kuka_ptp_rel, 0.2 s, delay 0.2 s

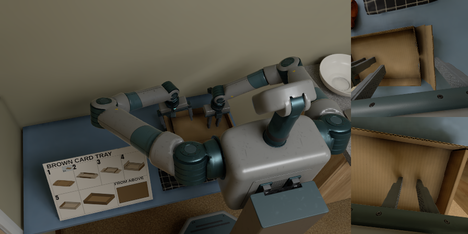R joints 72 16 -118 85 -107 57 79, 551 -59 15, 0 0 -100, 0 -100 0, 36. L joints 70 37 -100 102 73 -62 -113, 550 139 111, 0 -19 -98, 0 98 -19, 128. Torso joints 891. Base. Camera -386 438 1550, 55 -17 -82, -24 -97 4

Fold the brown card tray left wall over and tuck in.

R: GRIP(35.8)
L: PTP_REL {A1 0.19, A2 -0.94, A3 -0.01, A4 0.00, A5 -0.26, A6 -0.65, A7 1.06}
